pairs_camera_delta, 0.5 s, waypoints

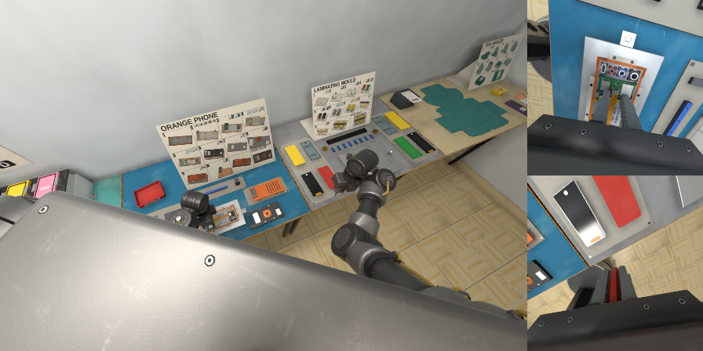R 329 64 777, 0 51 86, 99 -9 5, 16. L -240 200 812, 0 52 86, -38 -79 48, 20. Base. Camera 841, 0 -51 -86

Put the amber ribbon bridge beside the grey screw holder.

R: position x=+0 y=+0 z=+0 grip=-15 | L: position x=+0 y=+7 z=+10 rotation rx=+0.1 ry=+0.0 rz=-0.1 | base forward=+0 left=+0 turn_left=+0.0
